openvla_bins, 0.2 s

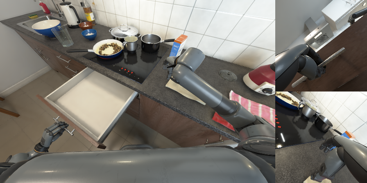R 180 -123 573, -1 46 89, -3 -89 46, 75, tips 17 1 123, 28 92 125, 6 93 124, -17 93 121. L -466 222 604, 49 -47 73, -18 77 61, 0, tips 16 -39 122, 24 -48 123, 6 -46 122, -13 -47 121. Base. Head -2 55. Camera 1401, 0 -57 -82

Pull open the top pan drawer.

128 128 128 128 128 128 199 128 128 128 128 128 128 128 128 128 128 128 128 130 126 129 128 128 128 0 127 135 130 128 122 130 128 126 129 128 126 128 128 128 128 128 128
